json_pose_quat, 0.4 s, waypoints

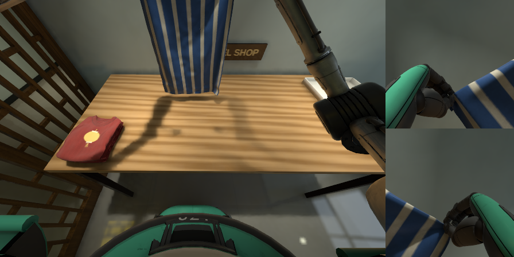R 713 -117 1287, 81 2 -59, 59 1 81, 0, tips 17 48 120, 20 59 126, 3 55 124, -12 52 122, -27 54 110. L 712 168 1289, 80 -16 -58, -57 11 -81, 0, tips 13 -48 121, 17 -59 126, 3 -53 124, -13 -49 122, -27 -51 109. Base. Head 0 48. Camera 115 -1 1324, 60 0 -80, 0 -100 0
{"right": {"position": [0.713, -0.117, 1.287], "rotation": [0.315, 0.624, 0.637, 0.324], "gripper": 0.000, "thumb": [0.017, 0.048, 0.120], "index": [0.020, 0.059, 0.126], "middle": [0.003, 0.055, 0.124], "ring": [-0.012, 0.052, 0.122], "little": [-0.027, 0.054, 0.110]}, "left": {"position": [0.712, 0.168, 1.289], "rotation": [0.291, -0.566, 0.686, -0.353], "gripper": 0.000, "thumb": [0.013, -0.048, 0.121], "index": [0.017, -0.059, 0.126], "middle": [0.003, -0.053, 0.124], "ring": [-0.013, -0.049, 0.122], "little": [-0.027, -0.051, 0.109]}, "base": [0.000, 0.000, 0.000], "head": [0.001, 0.839]}

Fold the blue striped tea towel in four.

{"right": {"position": [0.714, -0.114, 1.286], "rotation": [0.315, 0.624, 0.638, 0.324], "thumb": [0.019, 0.067, 0.111], "index": [0.020, 0.041, 0.118], "middle": [0.004, 0.049, 0.121]}, "left": {"position": [0.713, 0.171, 1.288], "thumb": [0.019, -0.068, 0.110], "index": [0.019, -0.037, 0.117], "middle": [0.004, -0.047, 0.121]}, "base": [0.000, -0.001, -0.002]}
